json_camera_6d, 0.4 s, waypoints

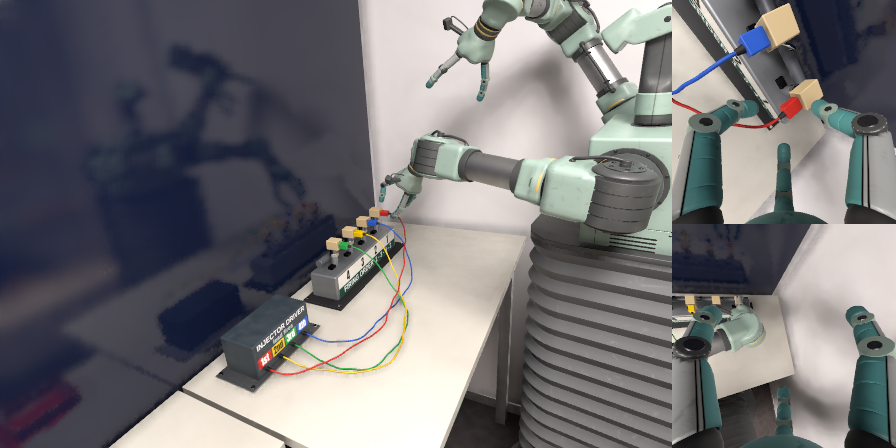R 321 -390 1091, -20 41 89, 91 -27 32, 142, tips 0 -82 147, 71 41 147, -71 41 147. L 187 -58 1338, -38 69 61, -78 -60 19, 67, tips 0 43 147, 36 -20 147, -36 -21 147. Base. Camera 630, -11 -93 -36
{"right": {"position": [0.321, -0.390, 1.091], "rotation": [-0.374, -0.870, 0.321, 0.907, -0.270, 0.324], "gripper": 0.142, "thumb": [0.000, -0.082, 0.147], "index": [0.071, 0.041, 0.147], "middle": [-0.071, 0.041, 0.147]}, "left": {"position": [0.187, -0.058, 1.338], "rotation": [-0.500, 0.406, -0.765, -0.779, -0.597, 0.193], "gripper": 0.067, "thumb": [0.000, 0.043, 0.147], "index": [0.036, -0.020, 0.147], "middle": [-0.036, -0.021, 0.147]}, "base": [0.000, 0.000, 0.000]}

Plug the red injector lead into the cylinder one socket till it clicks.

{"right": {"position": [0.321, -0.390, 1.090], "rotation": [-0.374, -0.870, 0.320, 0.907, -0.271, 0.323], "gripper": 0.142, "thumb": [0.000, -0.082, 0.147], "index": [0.071, 0.041, 0.147], "middle": [-0.071, 0.041, 0.147]}, "left": {"position": [0.213, -0.106, 1.264], "rotation": [-0.638, 0.384, -0.667, -0.701, -0.648, 0.297], "gripper": 0.074, "thumb": [0.000, 0.045, 0.147], "index": [0.039, -0.023, 0.147], "middle": [-0.039, -0.023, 0.147]}, "base": [0.000, 0.000, 0.000]}
